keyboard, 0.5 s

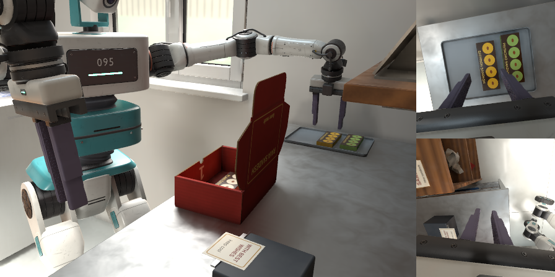R -185 237 463, 15 99 -1, -68 11 72, 28. L 428 328 1241, 11 97 21, 86 1 -52, 75. Base. Camera 404, 1 30 95, 100 -3 0

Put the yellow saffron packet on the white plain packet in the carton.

L> d13 f6 w12 i1 l1
